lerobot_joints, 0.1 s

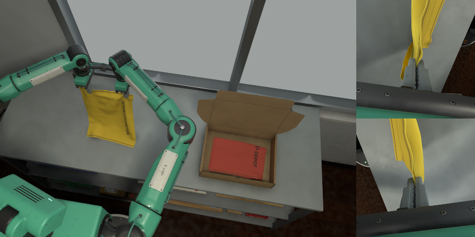R joints 95 18 -85 70 98 -101 -37, 677 -72 292, -12 1 -99, 99 0 -12, 2. L joints 100 21 -95 72 106 -96 -38, 674 97 291, -13 -1 -99, -99 -1 13, 3. Torso joints 713. Base. Camera 9 -415 1457, 45 7 -89, 16 -99 0
{"right_j1.pos": 94.8, "right_j2.pos": 17.6, "right_j3.pos": -85.1, "right_j4.pos": 69.6, "right_j5.pos": 98.0, "right_j6.pos": -101.2, "right_j7.pos": -36.9, "right_grip.pos": 2, "left_j1.pos": 100.4, "left_j2.pos": 20.8, "left_j3.pos": -94.8, "left_j4.pos": 71.8, "left_j5.pos": 105.6, "left_j6.pos": -96.1, "left_j7.pos": -38.4, "left_grip.pos": 2, "t1.pos": 712.7, "forward.pos": 0.0, "left.pos": 0.0, "turn_left.pos": 0.0}

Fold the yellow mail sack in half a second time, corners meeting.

{"right_j1.pos": 96.2, "right_j2.pos": 17.7, "right_j3.pos": -85.4, "right_j4.pos": 69.8, "right_j5.pos": 97.7, "right_j6.pos": -100.5, "right_j7.pos": -37.0, "right_grip.pos": 0, "left_j1.pos": 101.3, "left_j2.pos": 20.7, "left_j3.pos": -94.5, "left_j4.pos": 71.6, "left_j5.pos": 105.0, "left_j6.pos": -96.1, "left_j7.pos": -38.5, "left_grip.pos": 0, "t1.pos": 713.0, "forward.pos": 0.0, "left.pos": 0.0, "turn_left.pos": 0.0}
